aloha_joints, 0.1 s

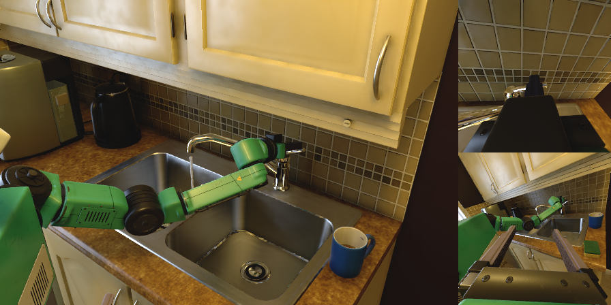R joints 0 42 23 124 -52 79 -27, 319 -120 468, 12 99 -7, 92 -14 -38, 80. L joints 54 18 0 46 -33 -36 56, 713 520 347, 76 59 -26, 64 -74 19, 0. Torso joints 772. Camera 385 -468 886, 11 87 -48, 99 -13 0
[0.950, 0.321, 0.003, 0.799, -0.571, -0.628, 0.973, 0.00, -0.003, 0.730, 0.396, 2.170, -0.903, 1.382, -0.469, 1.00, 0.772]

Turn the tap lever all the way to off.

[0.954, 0.305, -0.014, 0.744, -0.635, -0.594, 1.059, 0.00, -0.004, 0.729, 0.397, 2.169, -0.903, 1.383, -0.469, 1.00, 0.772]
